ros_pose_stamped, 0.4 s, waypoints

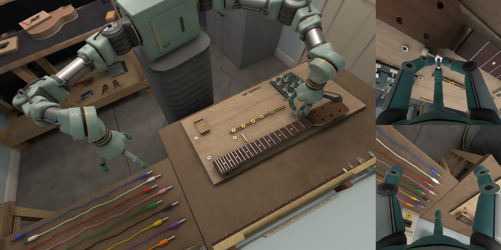R 419 -423 167, 1 0 -100, 0 100 0, 142, tips 0 -82 147, 71 41 147, -71 41 147. L 609 277 53, 0 0 -100, 79 -62 0, 17, tips 0 17 147, 14 -8 146, -14 -8 146. Base. Camera 795 -282 739, -51 17 -84, 53 83 -16
right_pose: {position: {x: 0.4189, y: -0.4227, z: 0.1669}, orientation: {x: 0.000, y: 1.000, z: 0.000, w: 0.003}}
right_gripper: {position: 0.1421}
right_thumb: {thumb_x: 0.0000, thumb_y: -0.0818, thumb_z: 0.1467}
right_index: {index_x: 0.0707, index_y: 0.0408, index_z: 0.1467}
right_middle: {middle_x: -0.0707, middle_y: 0.0408, middle_z: 0.1467}
left_pose: {position: {x: 0.6090, y: 0.2770, z: 0.0527}, orientation: {x: -0.899, y: -0.438, z: 0.001, w: 0.002}}
left_gripper: {position: 0.0170}
left_thumb: {thumb_x: 0.0000, thumb_y: 0.0166, thumb_z: 0.1467}
left_index: {index_x: 0.0141, index_y: -0.0081, index_z: 0.1465}
left_middle: {middle_x: -0.0144, middle_y: -0.0083, middle_z: 0.1463}
base: {forward: 0.0000, left: 0.0000, turn_left: 0.000}

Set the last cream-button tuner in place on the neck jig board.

right_pose: {position: {x: 0.4187, y: -0.4227, z: 0.1670}, orientation: {x: 0.000, y: 1.000, z: 0.000, w: 0.003}}
left_pose: {position: {x: 0.6096, y: 0.2766, z: 0.0507}, orientation: {x: -0.899, y: -0.438, z: 0.000, w: 0.001}}
left_gripper: {position: 0.0064}
left_thumb: {thumb_x: 0.0000, thumb_y: 0.0095, thumb_z: 0.1468}
left_index: {index_x: 0.0091, index_y: -0.0055, index_z: 0.1466}
left_middle: {middle_x: -0.0095, middle_y: -0.0057, middle_z: 0.1464}
